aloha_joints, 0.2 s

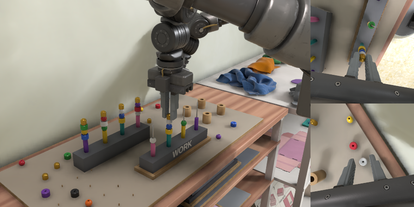R joints 90 8 -110 60 -48 16 -100, 676 -27 55, 15 40 -91, 94 -35 0, 33. L joints 120 39 -123 129 -66 10 91, 421 275 152, -1 0 -100, -100 -10 1, 14. Torso joints 699. Base. Camera -70 906 521, 60 -70 -39, -76 -65 0
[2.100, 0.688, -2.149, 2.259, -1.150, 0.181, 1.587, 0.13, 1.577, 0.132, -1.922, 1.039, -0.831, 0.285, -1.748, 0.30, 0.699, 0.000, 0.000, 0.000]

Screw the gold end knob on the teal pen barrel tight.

[2.105, 0.689, -2.161, 2.263, -1.138, 0.173, 1.102, 0.08, 1.576, 0.132, -1.923, 1.037, -0.830, 0.285, -1.749, 0.30, 0.699, 0.000, 0.000, 0.000]
